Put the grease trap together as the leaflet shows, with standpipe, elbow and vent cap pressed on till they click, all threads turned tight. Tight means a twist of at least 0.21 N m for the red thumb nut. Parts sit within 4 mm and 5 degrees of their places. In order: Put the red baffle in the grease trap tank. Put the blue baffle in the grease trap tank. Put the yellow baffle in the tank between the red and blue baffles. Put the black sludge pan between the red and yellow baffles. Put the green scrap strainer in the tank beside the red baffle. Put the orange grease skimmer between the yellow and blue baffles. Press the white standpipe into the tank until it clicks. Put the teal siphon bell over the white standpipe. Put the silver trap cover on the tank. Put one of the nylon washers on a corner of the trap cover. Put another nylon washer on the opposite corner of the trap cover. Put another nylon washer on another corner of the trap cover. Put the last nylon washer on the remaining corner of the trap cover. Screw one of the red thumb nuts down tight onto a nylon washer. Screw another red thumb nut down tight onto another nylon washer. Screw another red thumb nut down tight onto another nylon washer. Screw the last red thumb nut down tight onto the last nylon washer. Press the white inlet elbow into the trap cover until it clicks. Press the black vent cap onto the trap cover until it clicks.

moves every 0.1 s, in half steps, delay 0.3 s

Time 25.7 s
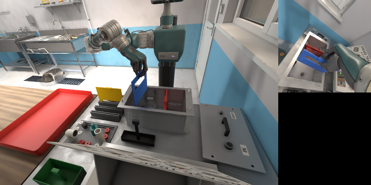C535 R493575391501600500593499462007t514535624i523557626m506557626r490542556l478542551e421552459

R504522501
R501516502499500502500
R501506502
hold
hold
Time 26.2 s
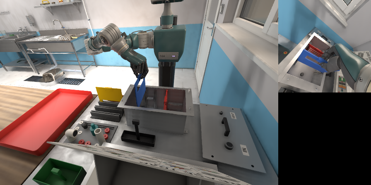C535 R493578391502600501596498474007t514535624i523557626m506557626r490542556l478542551e422555457

R504522501
R504548501
R501578502e494526513
R502594501t501515495m500492496r500501500e491528516
R504600501
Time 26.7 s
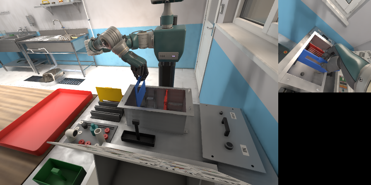C535 R493582391501600501596499474007t514535624i523557626m506557626r490542556l478542551e421555457

R504596501
R501578502
R501556502t501512496i499493497m499494497
R502528501t500504499i500498499m500498499
R504510501t500499500i500501500m500501500
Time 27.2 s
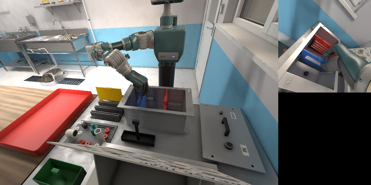C535 R493606392501600501596499474007t514535624i523556626m506557625r490543556l478542551e420564460

Rt500499500i500502500m500502500
R502498501t500498500i499502500m500502500
Rt500498500i500503500m500502500
Rt500495500i500507500m500506500r500499501l500499501
Rt501496500m500506500r500500503
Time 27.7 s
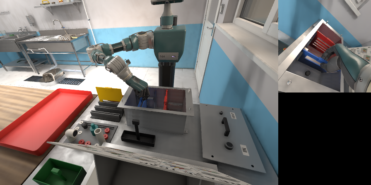C535 R493611392501600501596499474011t514533625i524558626m506559626r490543556l478542551e420567461

Rr500499504l501498505
Rr499500505l500499503
R503496503r500498506l501498506
R503482503r500500504l500499504
R503468503r500500502l501499504
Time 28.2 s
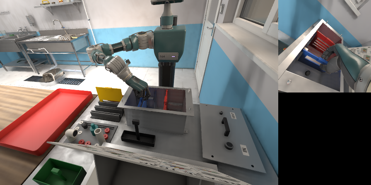C535 R493611391501600501596499474022t515528625i524565626m506565626r490542559l479540554e420567460

R502462501500498500500r500500502
R501466502500494500500
R500464506500486500500
R496460513500480500500r500499501
R491468526500474500500e496484507
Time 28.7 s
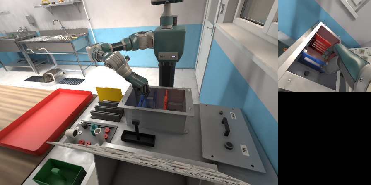C535 R493605392502600501597499475023t515528625i524565626m506566626r490541565l479539559e420565460

R484484537500474500500e493492519
R483498539499478502500
R487508534501484502500
R492508521502490501500
hold
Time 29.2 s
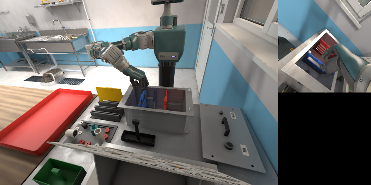C535 R490598397502600500600498494023t515528625i524565626m506566626r490540566l479539559e420562461

hold
hold
hold
B500495505
B499485514
B498473525
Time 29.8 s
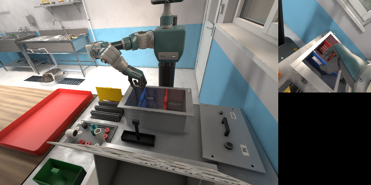C535 R488599401502600501600498500023t515528625i524565626m506566626r490540566l479539559e419563464

B498464533
B498458539
B498454543
B498452544
R506498502 B498454543
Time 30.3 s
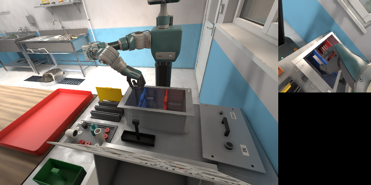C535 R485599400501600502600499506023t515528625i524565626m506566626r490540566l479539559e412563459

B498459539
B498466532
B498475524
B499485514
B499494507
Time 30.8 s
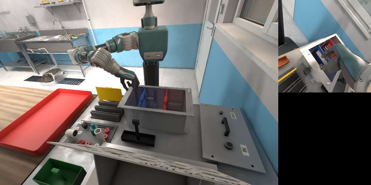C535 R477599398501600502598498521023t515528625i524565626m506566626r490540566l479539559e397563445

B497493508
B494483517
B490470529
B487461538
B485455544
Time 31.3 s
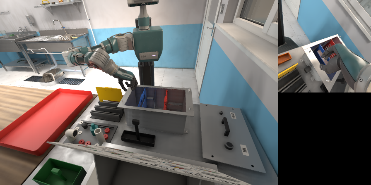C535 R476599398501600502596499526023t515528625i524565626m506566626r490540566l479539559e392563440

B485453546
B485453546
B486457543
B488463537
B491473528
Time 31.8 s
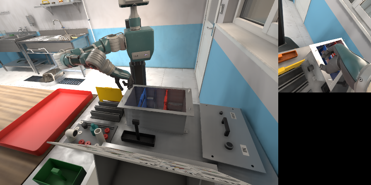C535 R469599401501600502592498539023t515528625i524565626m506566626r490540566l479539559e381563432

B495483517
hold
hold
hold
hold
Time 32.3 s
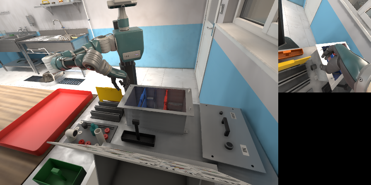C535 R464599402501600502587498550023t515528625i524565626m506566626r490540566l479539559e374563422

hold
hold
hold
hold
R501496502
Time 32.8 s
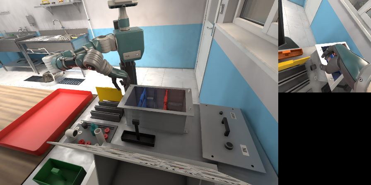C535 R465599402501600502587499550023t515528625i524565626m506566626r490540566l479539559e374563422

R501478504498492499500
R496456505496484499500
R490436512494474498500
R480430519492468498500
R465438528491464495500
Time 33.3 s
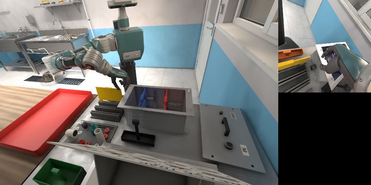C535 R465598402501600502586498551023t515528625i524565626m506566626r490540566l479539559e374563422

R449454536491464495500
R434476544493464496500
R426496550493462496500e451500549
R428518549493462496500e450504553
R439538541493464496500e457508550
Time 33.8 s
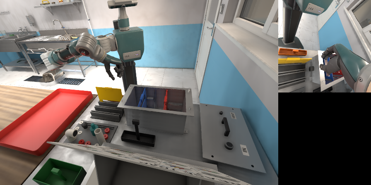C535 R457583407505600495568500573023t515528625i524565626m506566626r490540566l479539559e372559423

R456558531495464496500
R469568521495466495500
R484568512497470497500
R492558506497478497500
R499546504498486499500
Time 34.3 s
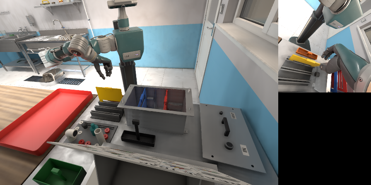C535 R442587416511599492544502590023t515528625i524565626m506566626r490540566l479539559e361560435

R501534504
R501518502
R501506502
hold
hold
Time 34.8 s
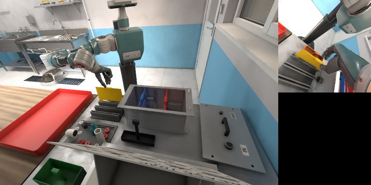C535 R438603418516599493524503597023t515528625i524565626m506566626r490540566l479539559e360564437

R503512503
R503526503501500498500t500503500i500496500m500497500
R503532503t500506500i500494500m500494500
R501528502i500494500
R501516502t500505500i500494500m500494500
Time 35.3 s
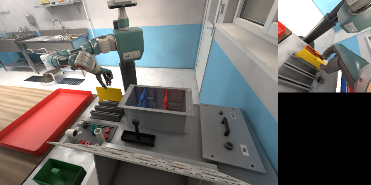C535 R438605418516598493524503597023t515528625i524565626m506566626r490540566l479539559e360565437

Rt500505500i500494500m500494500
Rt500501500i500493500m500494500
Rt500504499i500497499m500498499
Rt501511496i499496497m500497497r500500498l500500499
Rt502518494i498495497m499496497r500500497l500500497
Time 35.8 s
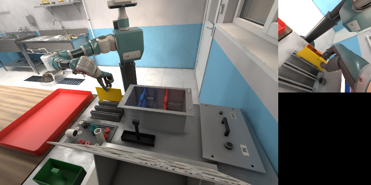C535 R439610419517598493524503597009t515533625i524557626m506558626r490540566l479539559e360566438

Rt502518494i498493497m499494497l501500497
Ri498491497m499492496r500500497
R503496503r500500497l501501497
R503476503
R501454502r500500497
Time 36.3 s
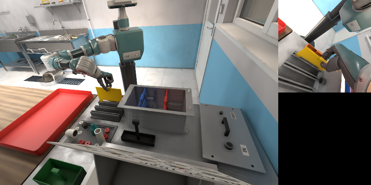C535 R439610419517598493524503597008t515535624i524557626m506558625r490540563l479539557e360566438

R501446502r500500497l500500498
R501448502500502500500
R501446502500508500500e498480501
R501440502500516500500m500493497r500501498l500501499
R503420503500524500500
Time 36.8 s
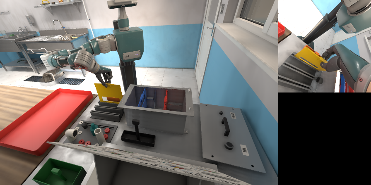C535 R439602419517598493524503597007t515535624i524557626m506557625r490540559l479540553e360565437

R505404504502530501500
R513396499502536499500t501516495r499501499l500501499
R522400494501538498500
R532410490501538498500
R541422486502536499500r500502499
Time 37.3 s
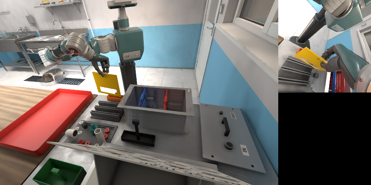C535 R439582418515598490543503590007t515535624i524557626m506557625r491541557l479541552e360560437

R551436481502536499500e524474471
R560448477500538500500e529470469
R570462472500538500500e534472466
R579472468501538498500
R589486462501538498500
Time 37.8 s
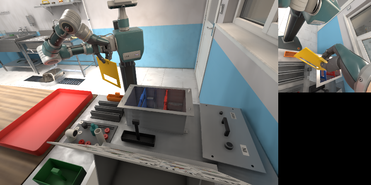C535 R449562414512598487570501571007t515535624i524557626m506558625r490543556l478542551e365554431

R596498460501536498500
R601506457501536498500
R601512457498534499500
R601516457498534499500e561480465
R601520457499534498500e565480468
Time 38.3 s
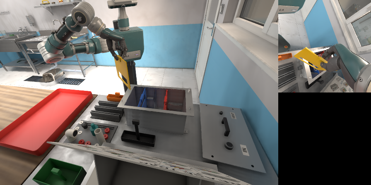C535 R471557404507599484590501544007t515535624i524557626m506558625r490543556l478542551e377547420

R600524459499536498500e566482471
R596528460501536498500
R579530468501530498500
R556532476498524499500
R528532489498516499500
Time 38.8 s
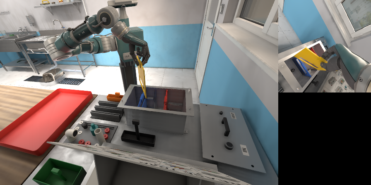C535 R496562392502599483599501513007t515535624i524557626m506558625r490543556l478542551e395542411

R511528499
R501518502
R501508502498500499500
hold
hold
